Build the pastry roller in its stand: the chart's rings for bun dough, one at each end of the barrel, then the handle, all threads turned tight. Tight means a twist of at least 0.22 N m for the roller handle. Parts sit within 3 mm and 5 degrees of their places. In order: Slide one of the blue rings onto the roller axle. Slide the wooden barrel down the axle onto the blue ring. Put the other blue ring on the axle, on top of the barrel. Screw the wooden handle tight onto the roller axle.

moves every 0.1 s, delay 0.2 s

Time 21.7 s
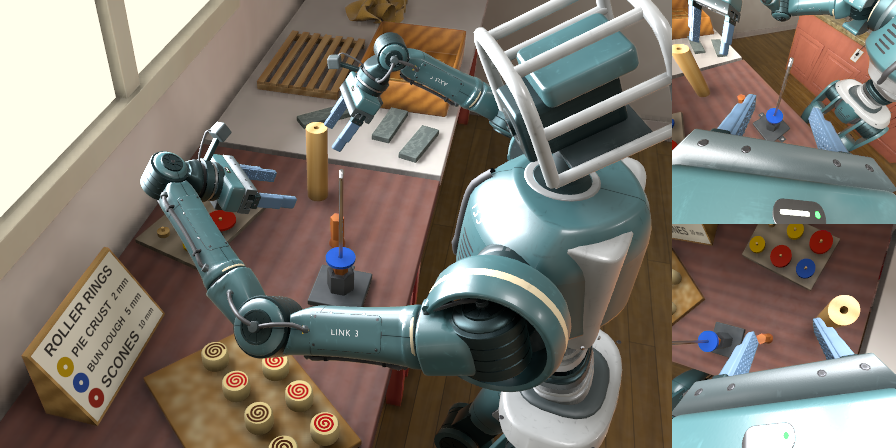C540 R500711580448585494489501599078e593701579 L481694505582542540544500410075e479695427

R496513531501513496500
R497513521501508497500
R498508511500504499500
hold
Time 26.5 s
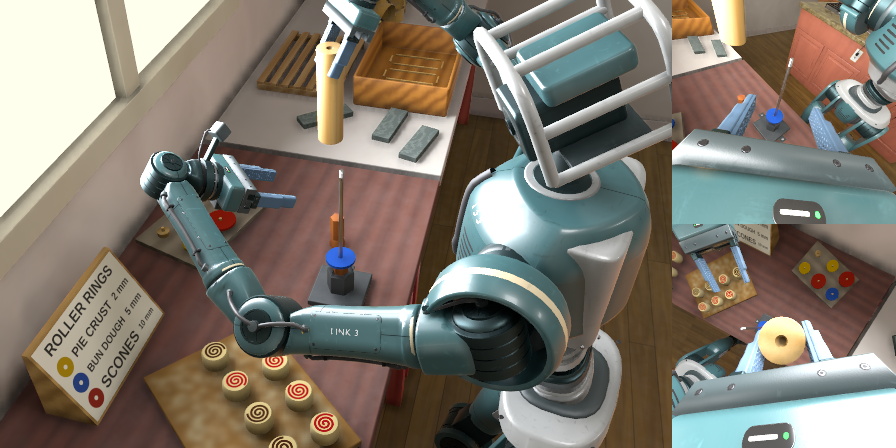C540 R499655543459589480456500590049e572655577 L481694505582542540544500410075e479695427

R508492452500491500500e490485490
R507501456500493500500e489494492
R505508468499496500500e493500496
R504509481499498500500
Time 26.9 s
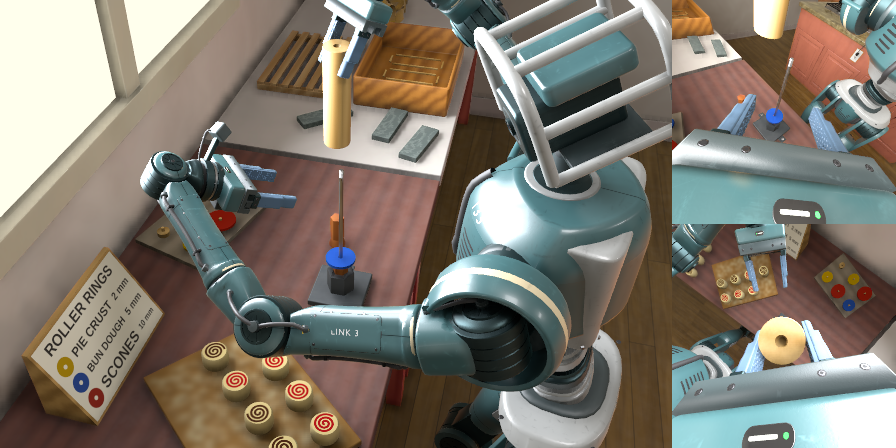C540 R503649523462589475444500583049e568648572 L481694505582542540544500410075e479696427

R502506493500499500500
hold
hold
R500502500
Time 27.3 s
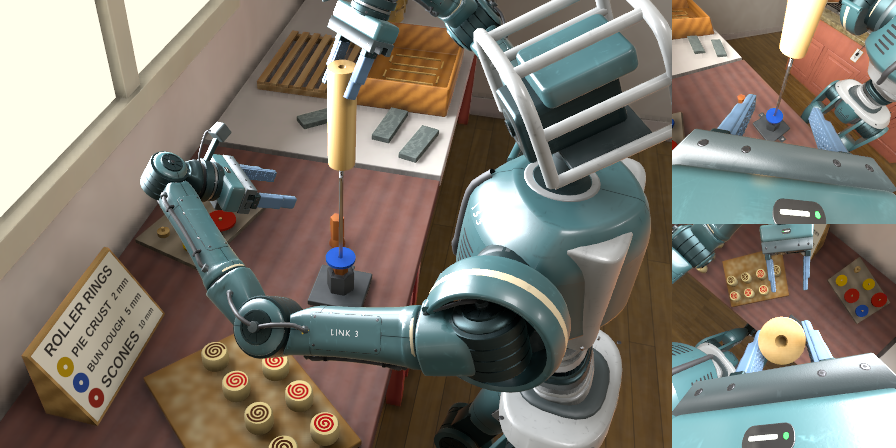C540 R504652516463589473441500581049e567648572 L481694505582542540544500410075e479696427

R500505499
R500506499
R501505500
R501505500
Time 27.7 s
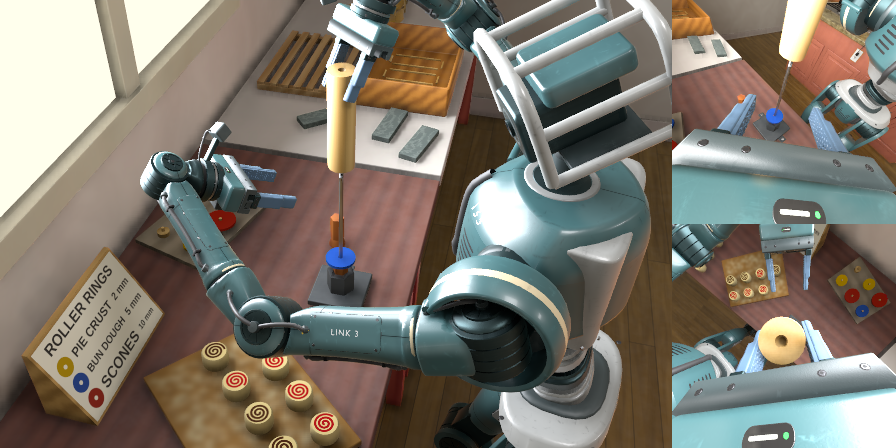C540 R504654516463589473441500581049e567649573 L481694505582542540544500410075e479696427

R500505500
R500505500
R500504500
R500503500
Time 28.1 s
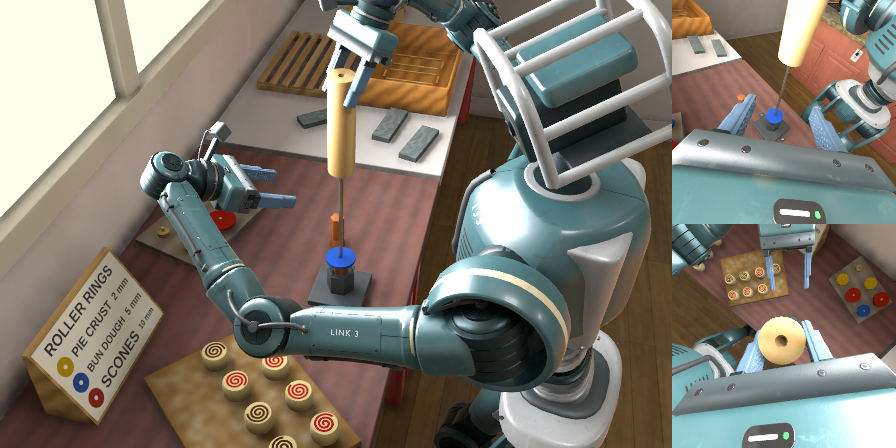C540 R504656516463589473441500581049e567651573 L481694505582542540544500410075e479696427

hold
hold
hold
R501508500
R501520500
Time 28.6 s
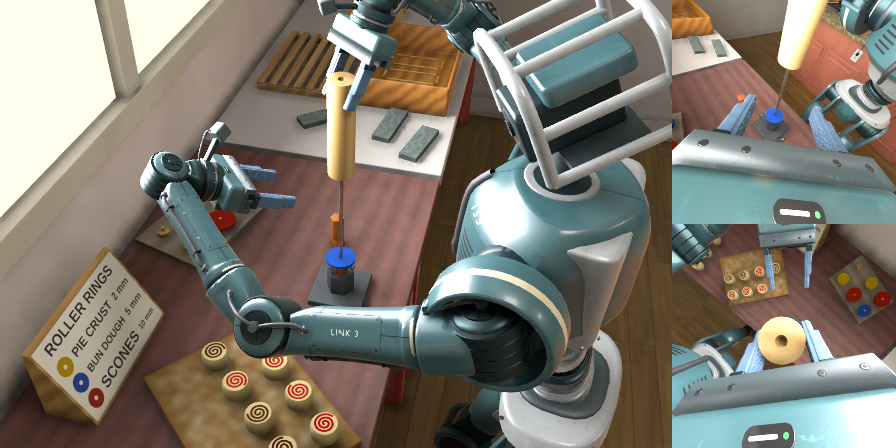C540 R504657516463589473441500581049e567651574 L481694505582542540544500410075e479696427

R500534501
R500543501
R501549500
R501550500
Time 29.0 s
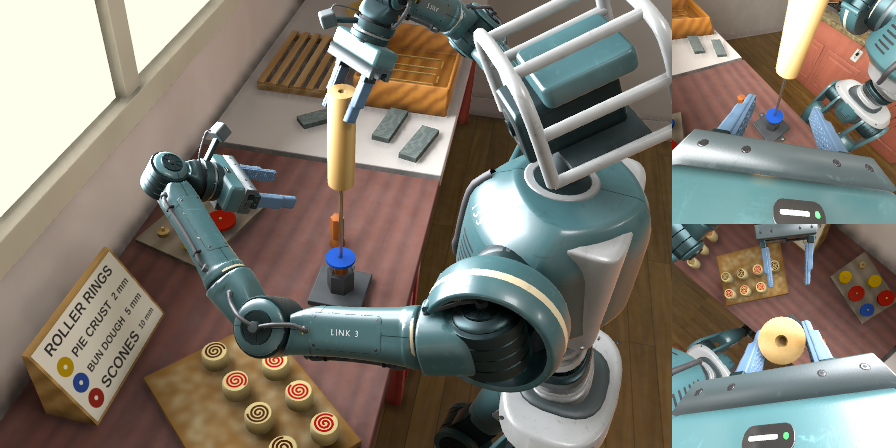C540 R504667516463589474441500581049e570658577 L481694505582542540544500410075e479696427

R501551500
R501551500
R501548500500499500500
R501543500e509517504
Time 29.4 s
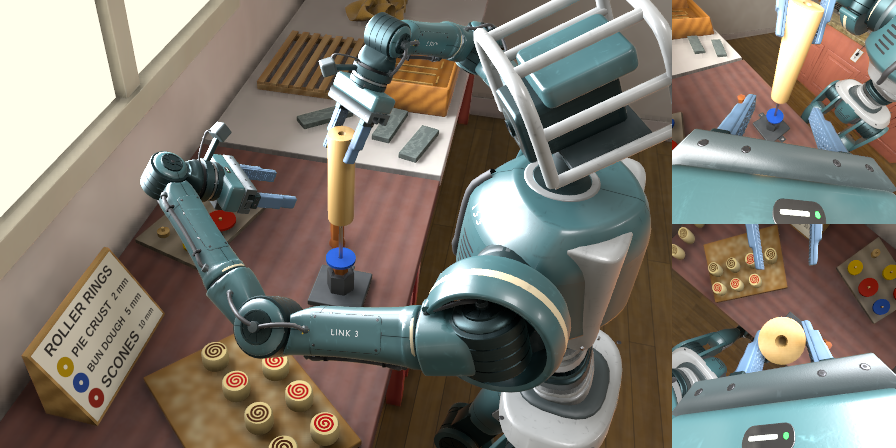C540 R504689516463589474441500581049e574669580 L481694505582542540544500410075e479696427

R500532500
R500520500
R500512500
R500508500
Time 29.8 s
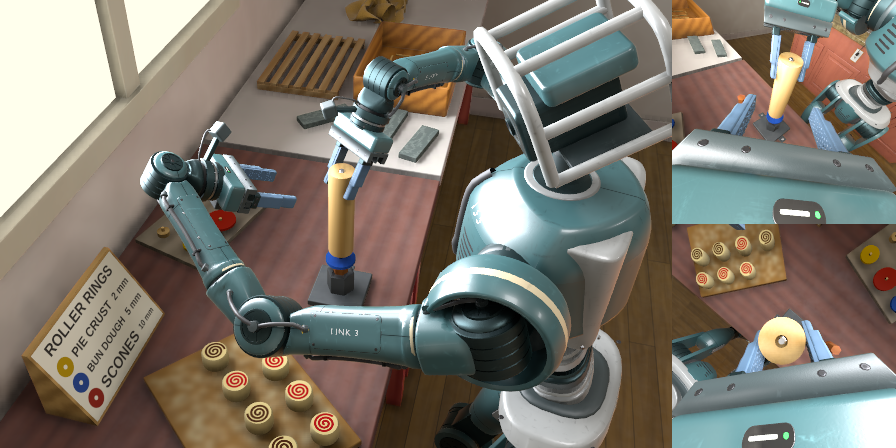C540 R504705516463589473441500581049e577675581 L481694505582542540544500410075e479695427

R501504500
hold
hold
hold
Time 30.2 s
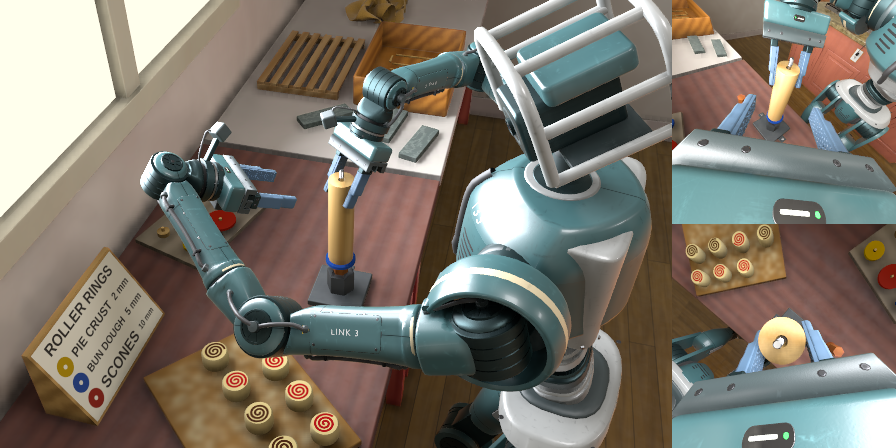C540 R504708516463589473441499581049e577676581 L481694505582542540544500410075e479695427

R500502500500500499517
hold
hold
hold
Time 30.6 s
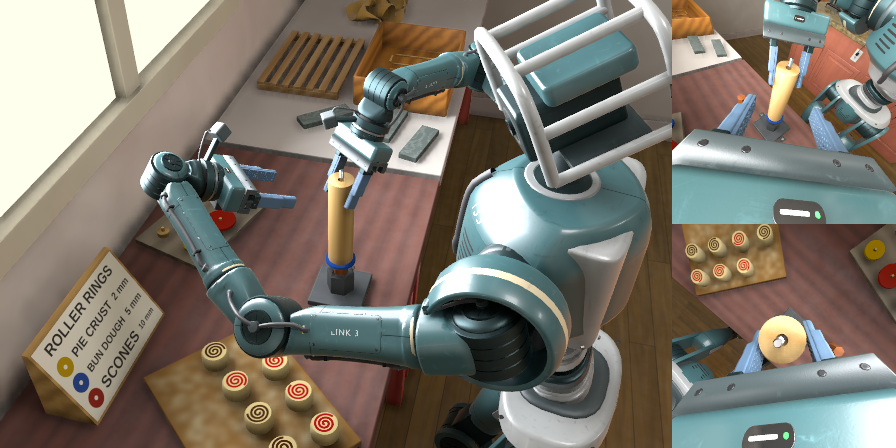C540 R504708516463589473441500581061e577676581 L481694505582542540544500410075e479695427

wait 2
R501495501
R503487503
R507474506
R511462508
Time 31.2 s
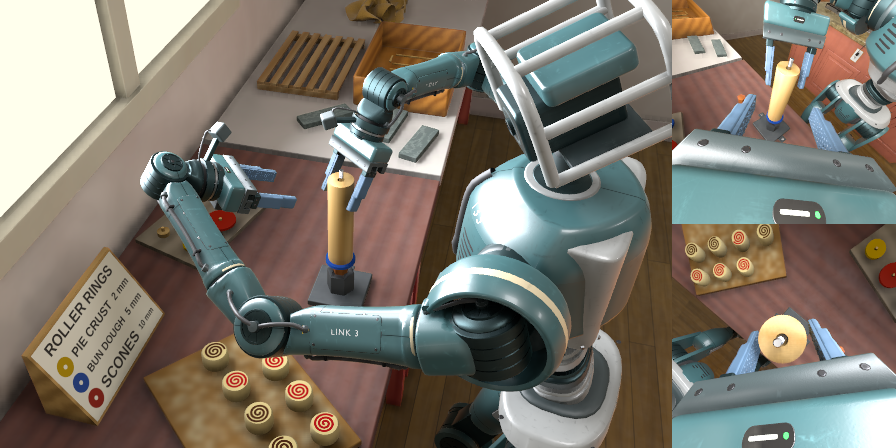C540 R504707516464589473441500581066e577675581 L481694505582542540544500410075e479695427

R506458515500503501509
R494464525499509502500
R479478534498514502500
R468493539498517503500
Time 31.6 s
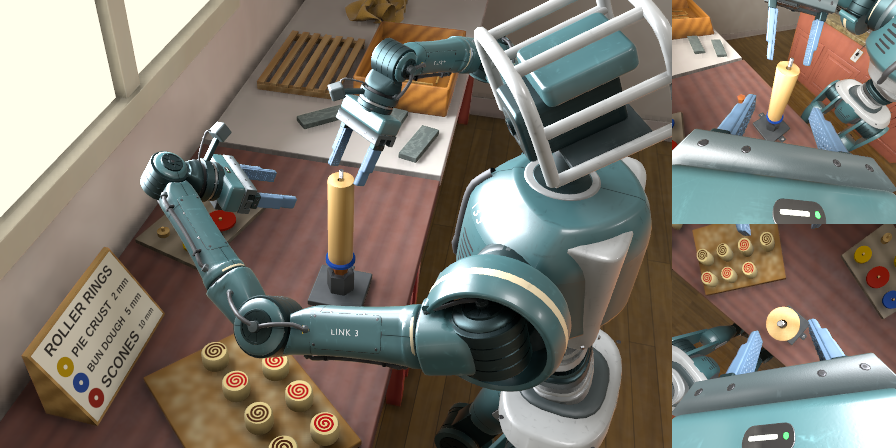C540 R507692521462589474443499582074e581669582 L481694505582542540544500410075e479695427

R462503541499518504500e499501500
R461506542499519504500
R461505542499519504500
R460505542499519504500
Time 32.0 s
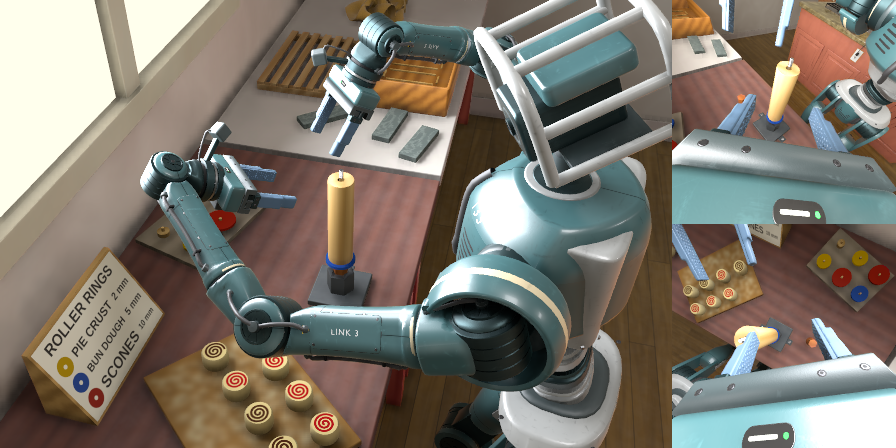C540 R494689538453586482465500594075e580669582 L481694505582542540544500410075e479695427

R460506542500519505500
R461506542500519505500
R462509542501520505500
R462514541501519504500
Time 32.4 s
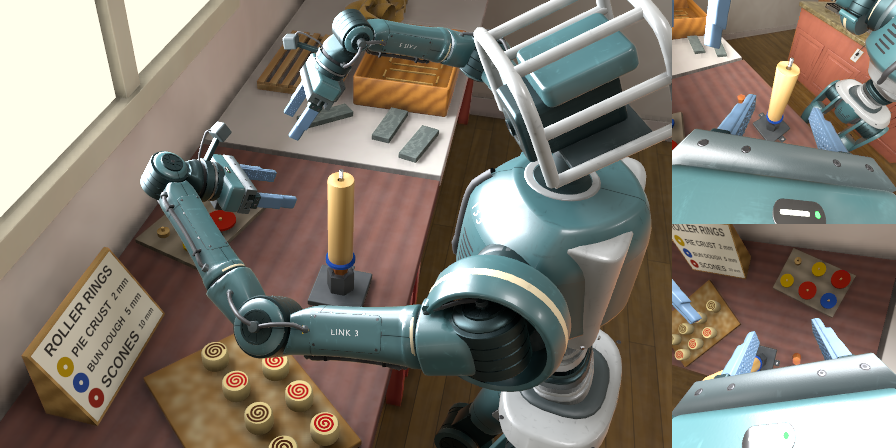C540 R477691555445583495492500600075e574671580 L481694505582542540544500410075e479695427

R464523539501518504500
R468532535501516504500
R474542529501513504500
R480548522501510503500e490517494
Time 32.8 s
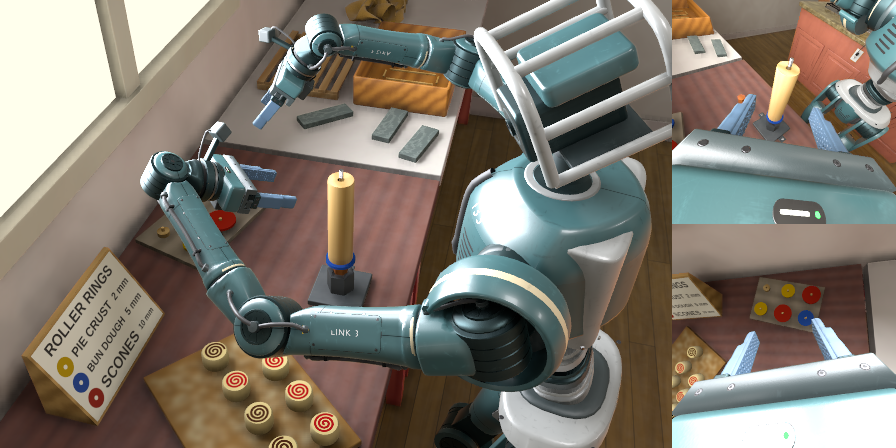C540 R462698572441580511518500598075e565674576 L481694505582542540544500410075e479695427

R486553515501507502500
R490555510501505501500
R492557508501504501500
R493557507501503501500
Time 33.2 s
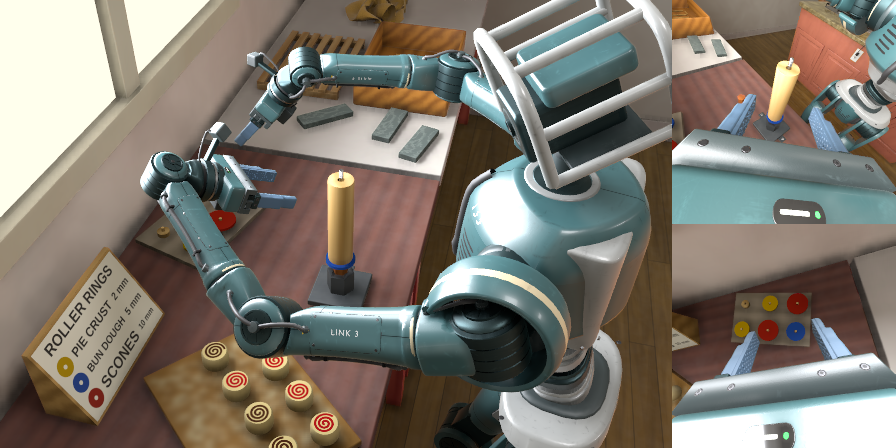C540 R455718581441578519531500595075e562682574 L481694505582542540544500410075e479696427

R494555506500503501500
R494552506500503501500
R495543505
R497531504501501501500
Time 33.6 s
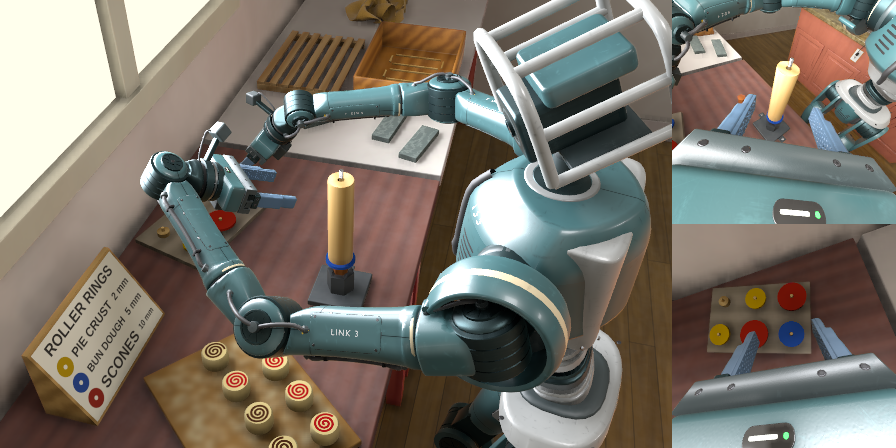C540 R452742584441578523536500593075e558692570 L481694505582542540544500410075e479696427

R498517502500501501500
R500508501
hold
hold
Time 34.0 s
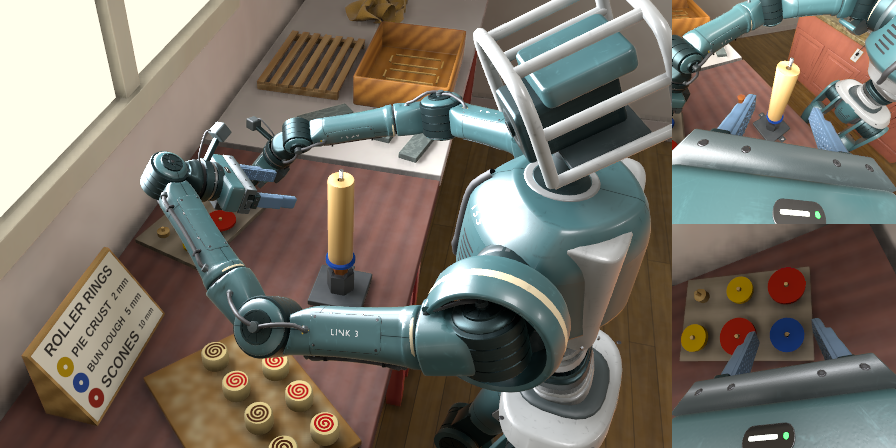C540 R450753586441577524538500593075e556697567 L481694505582542540544500410075e479696427

hold
R497506500
R495513500
R494519500
R496519501
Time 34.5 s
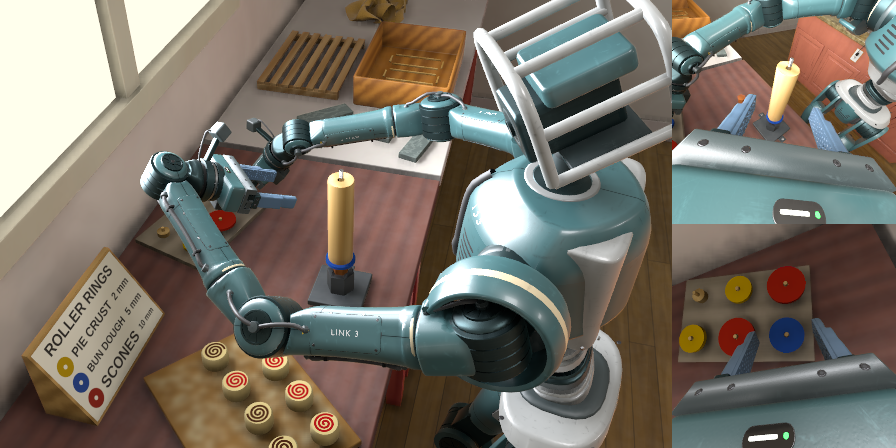C540 R450755586441577524538500593075e555698566 L481694505582542540544500410075e479696427

R498516500
R499512500
R500507500
R500502500
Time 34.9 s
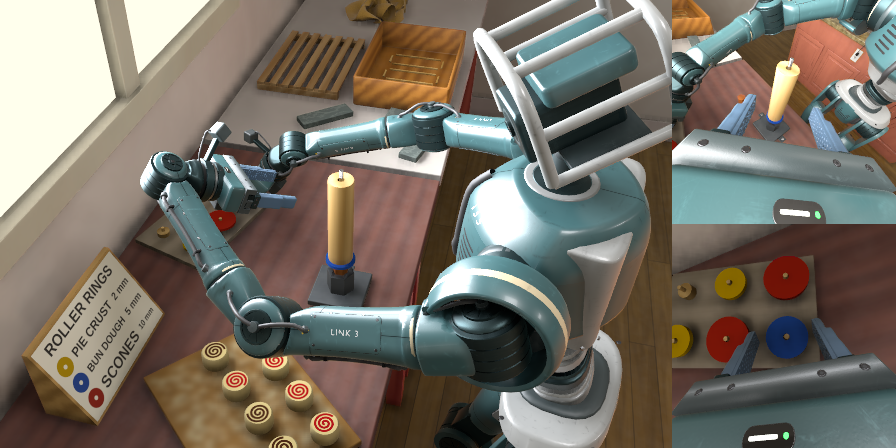C540 R448762586441577524538500593075e552701562 L481694505582542540544500410075e479696427

hold
R500499500500500500472
hold
R500500500
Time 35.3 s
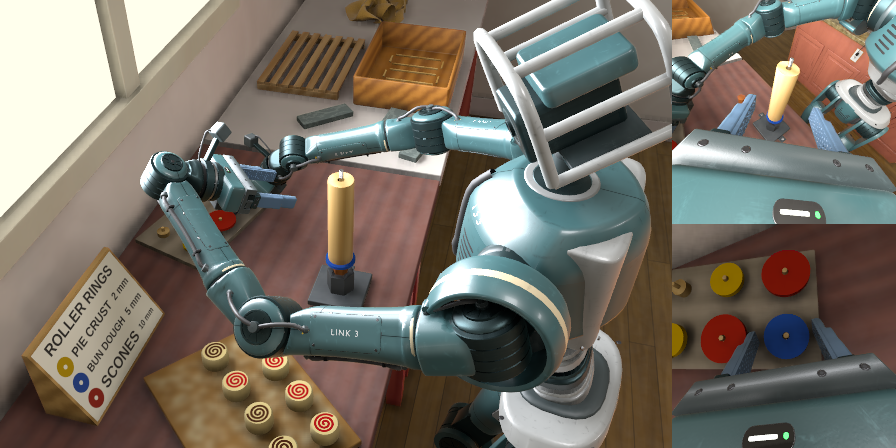C540 R448764586441577524538500593075e552701562 L481694505582542540544500410075e479696427

hold
hold
hold
hold
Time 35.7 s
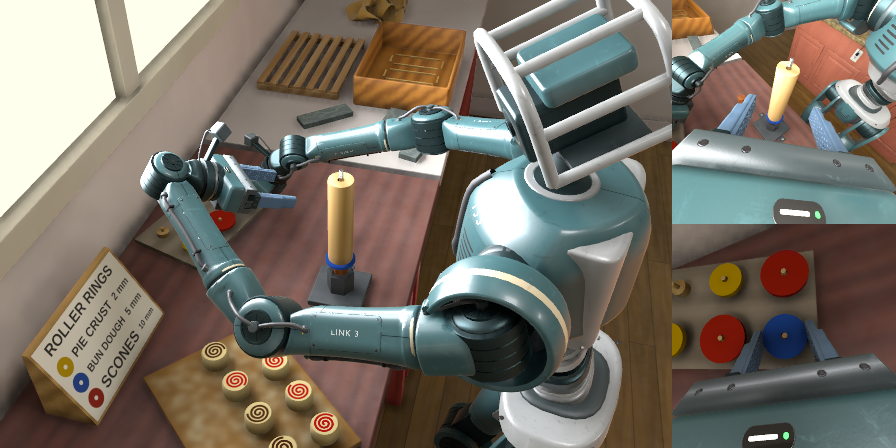C540 R448764586441577524538500592057e552701562 L481694505582542540544500410075e479696427

hold
R499494499
R500486499
R501474498500497500500
R503465496500494500500
R504456494500491500500
R506451492500490500500e514475518
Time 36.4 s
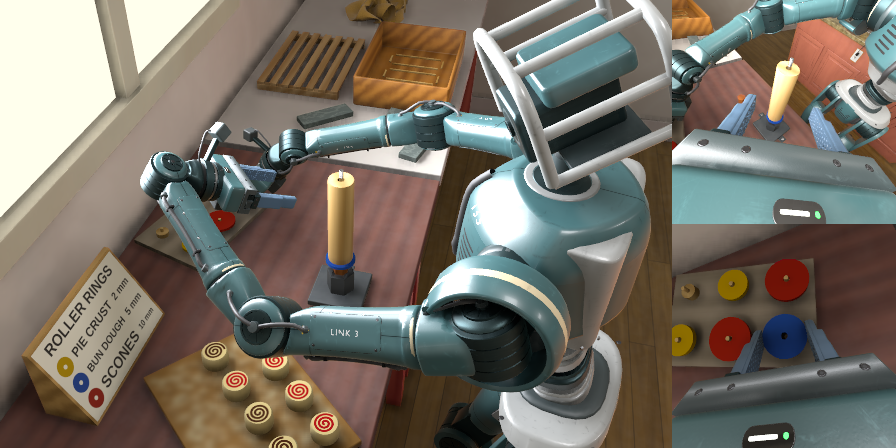C540 R448756585440577522535500594057e555697566 L481694505582542540544500410075e479696427

R509449488500488500500e516474518
R513450482500486499500e519478516
R518455476500484499500
R523460471500482500500
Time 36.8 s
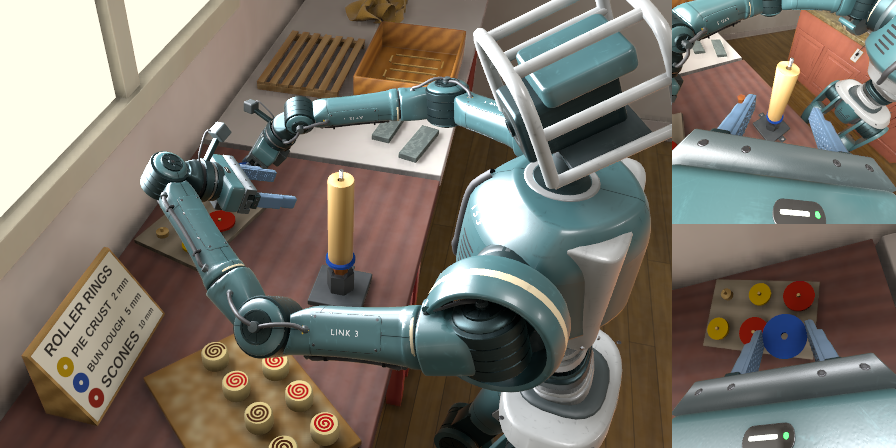C540 R452736581437577513520500598057e562687573 L481694505582542540544500410075e479696427

R526464467500481500500
R527467465499481500500
R528468464499481500500
R529468464500481499500
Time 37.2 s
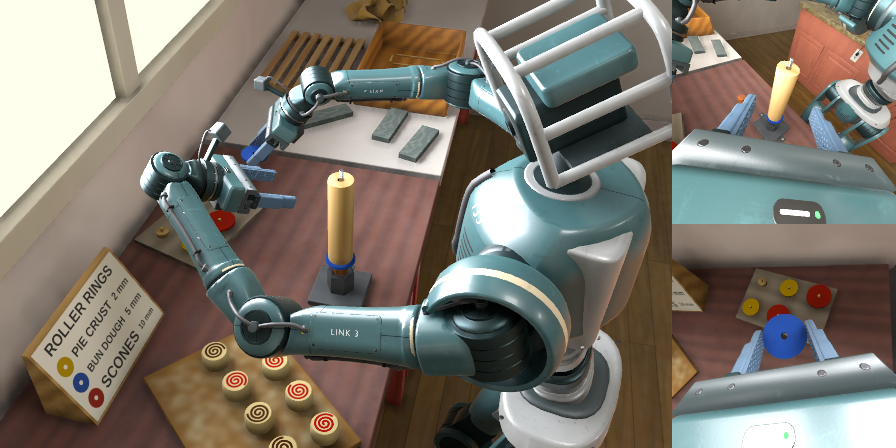C540 R461719568436577497495499600057e572682579 L481694505582542540544500410075e479695427

R529468463500481499500
R529468463499481499500
R529468464499481500500
R529467465500481500500
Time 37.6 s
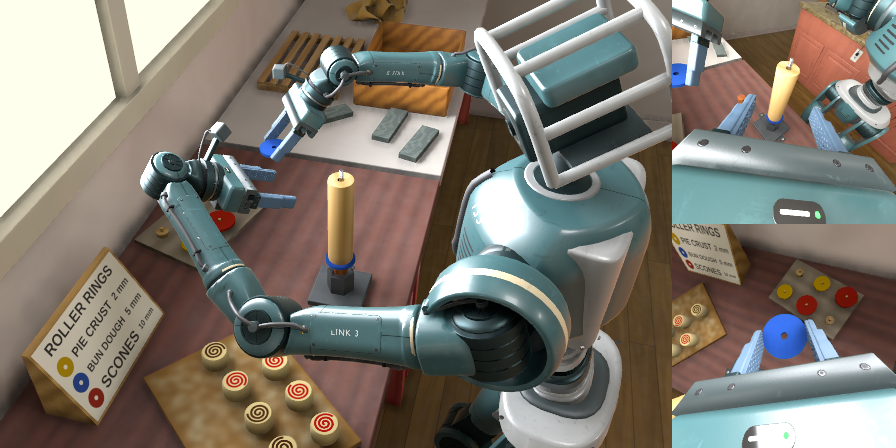C540 R474705553439577480468499595057e579678582 L481694505582542540544500410075e479695427

R529468465500481500500
R530469464499482499500
R532475461499482499500
R533483460500483500500e504492501 Le500500500
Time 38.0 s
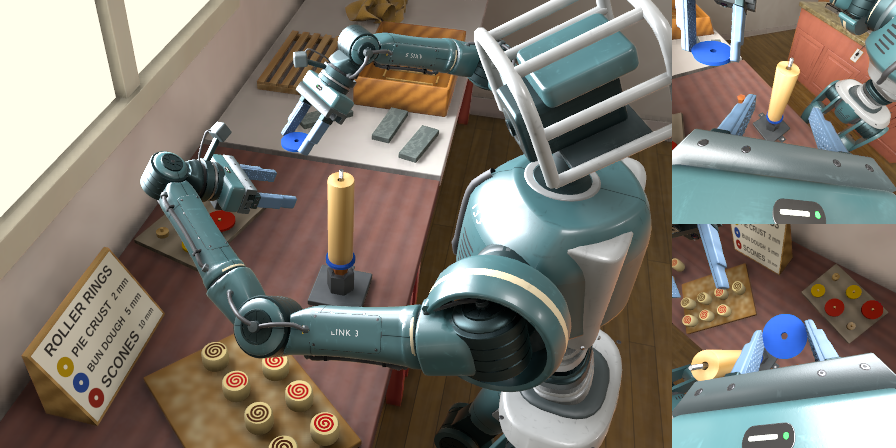C540 R486692538447577465444499583057e582674582 L481694505582542540544500410075e479695427

R533494461500486500500
R530502464499489499500
R522508474499492499500
R512510485
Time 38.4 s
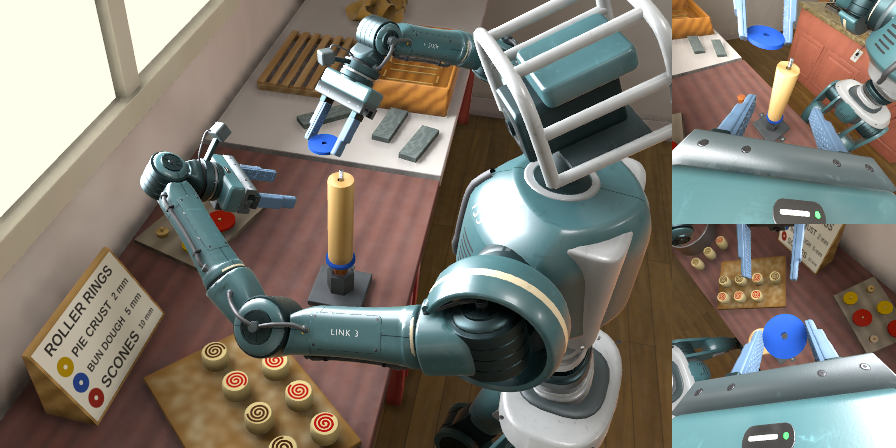C540 R500686522456577454427499568057e584673583 L481694505582542540544500410075e479695427

R505507494
R502503498500499500500
R500500500
hold
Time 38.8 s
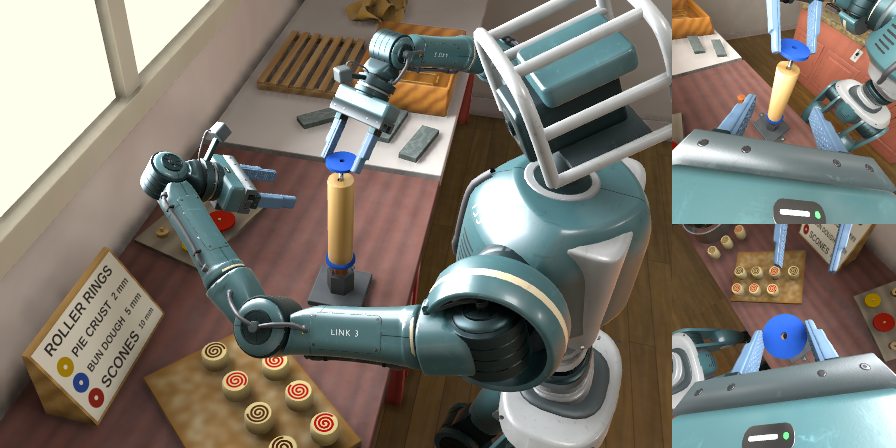C540 R505689516459577451423500564057e584674583 L481694505582542540544500410075e479695427

hold
hold
R499503500
R498506499
R498507499
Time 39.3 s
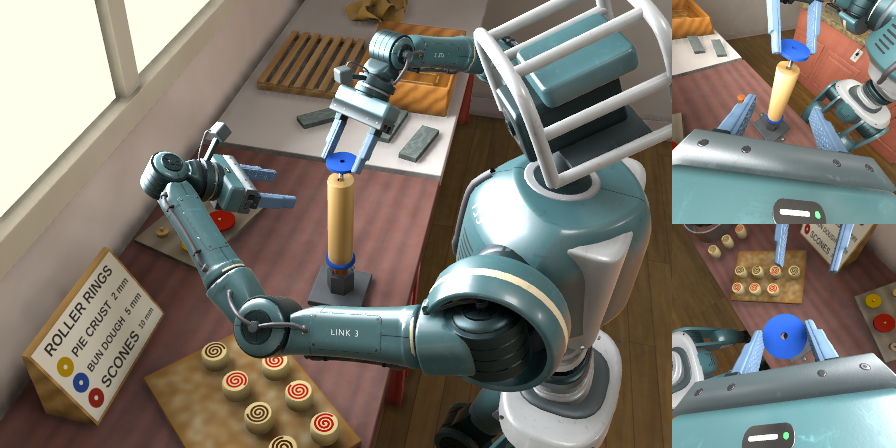C540 R505689516459577451423500564057e584674583 L481694505582542540544500410075e479695427

R499507499
R500507500
R500506500
R500504500
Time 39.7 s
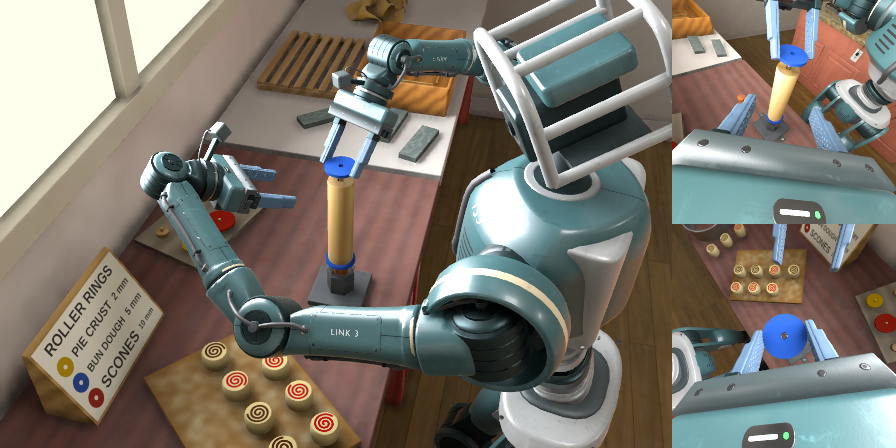C540 R504692516459577451423500564057e584675583 L481694505582542540544500410075e479695427

hold
hold
hold
R500501500502500498500
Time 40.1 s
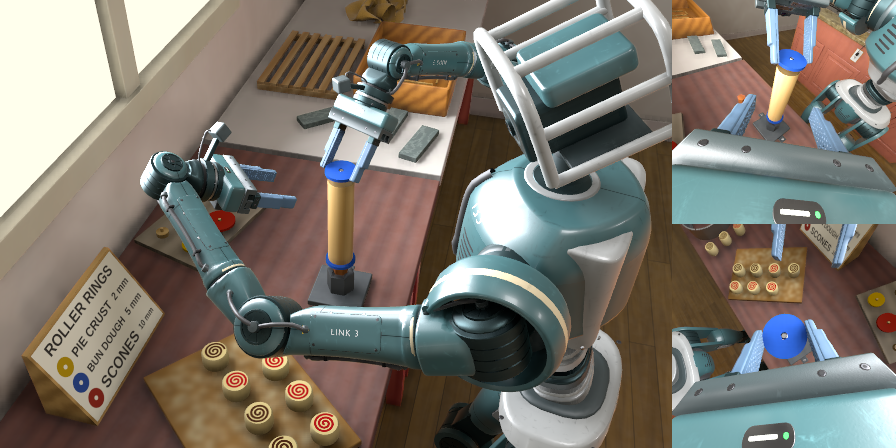C540 R504694516459577451423500564057e585676583 L481694505582542540544500410075e479695427

R499502500504500496500
R499503500506500494500
R499504500506501494500
R499504499505500496500
R500505499503500497500
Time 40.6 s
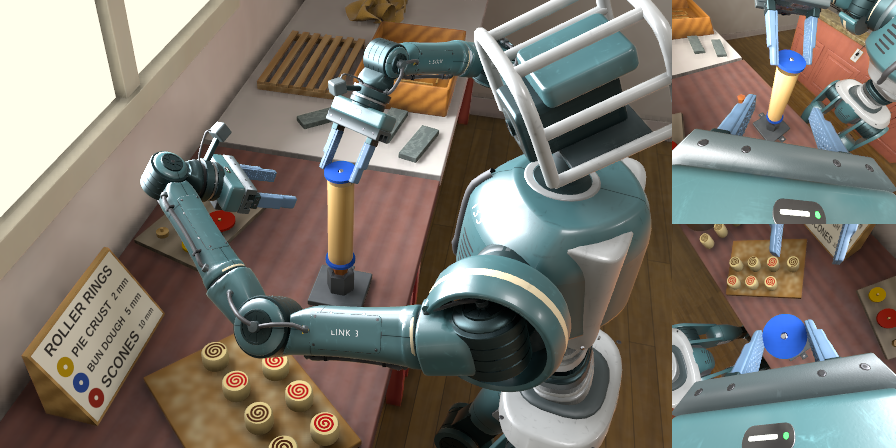C540 R504695516464582456423501564057e580674582 L481694505582542540544500410075e479695427

R500505500500500499500
R500504500498500502500
R501503501496500505500
R501503501494500506500
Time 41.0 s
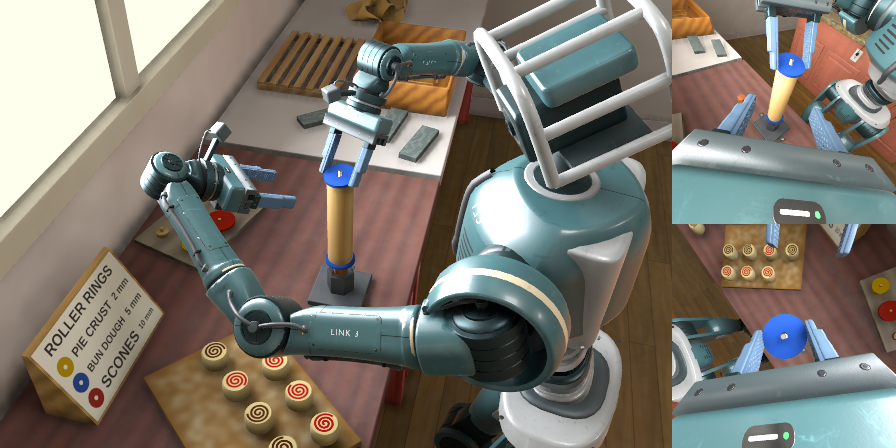C540 R504697515467585458423501564057e579674582 L481694505582542540544500410075e479695427

R501502501494500506500
R501501501495500504500
R500501501497500502500
hold
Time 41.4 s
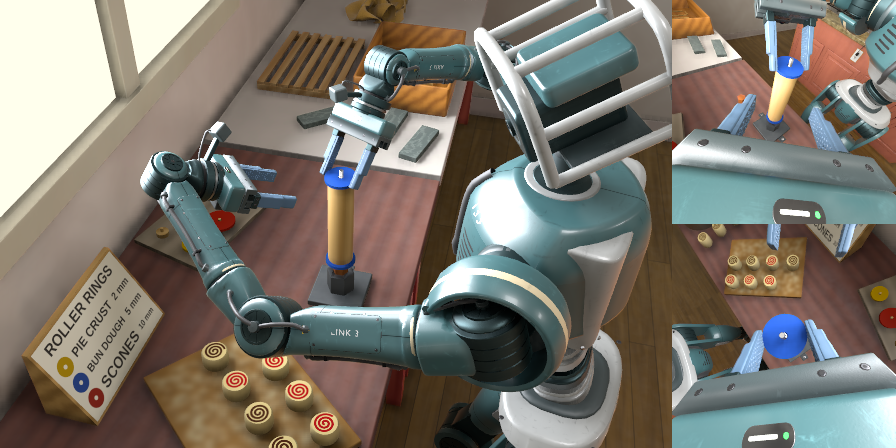C540 R504697516460578452423500564057e585677583 L481694505582542540544500410075e479695427

hold
R500500500501500500514
hold
R500500500500500500500
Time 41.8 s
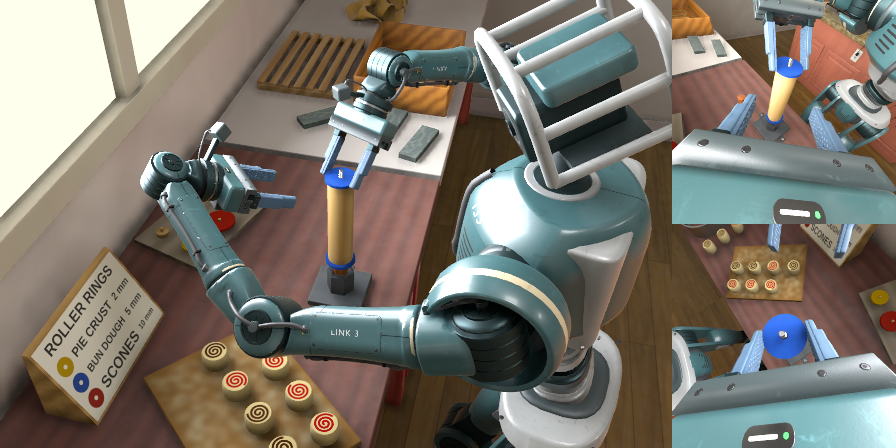C540 R504698516459577451423500564058e586678583 L481694505582542540544500410075e479695427

hold
R500499500
R500491500
R500483501501500499484
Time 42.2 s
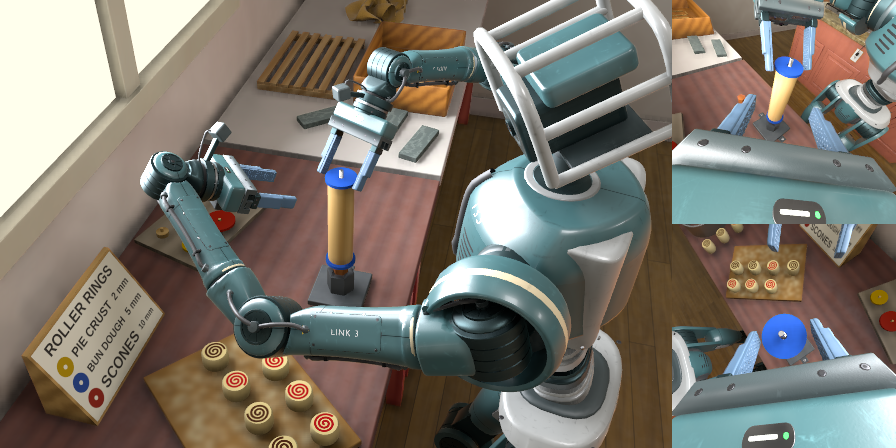C540 R504698516459577451423500564071e586678583 L481694505582542540544500410075e479695427

R500482509505500496500
R500489520509500493500
R500511530513501489500
R500534536516501487500e493496498
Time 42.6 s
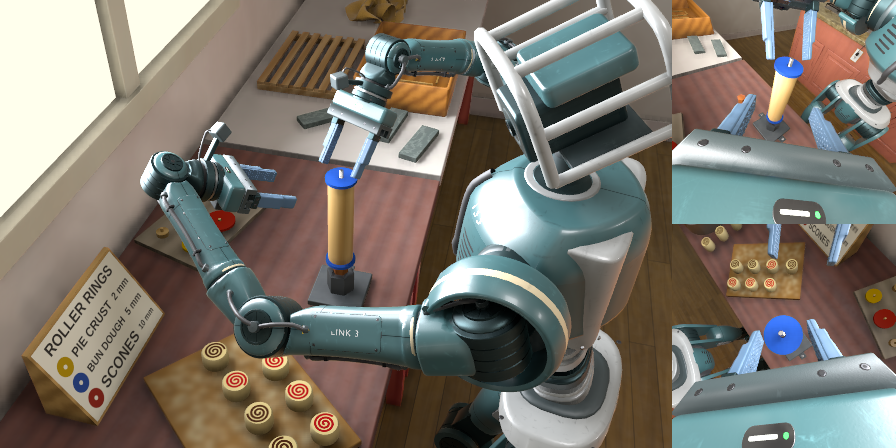C540 R504691520463582456423500564055e582674583 L481694505582542540544500410075e479695427

R500546538517501485500e492499498
R501554541519501484500
R500573549521501483500
R496504506498500502500 L496504509
